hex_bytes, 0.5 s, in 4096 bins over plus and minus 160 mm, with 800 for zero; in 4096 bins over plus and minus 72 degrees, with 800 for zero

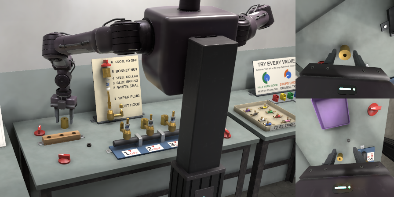R 253 740 1771, 0 100 0, 34 0 -94, 54. L -333 861 1682, 0 100 0, 99 0 -10, 54. Base. Camera 896, 2 40 92, 100 -6 0

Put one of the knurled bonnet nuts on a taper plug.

8008008008008008008277FB80688A80080080082E800800800
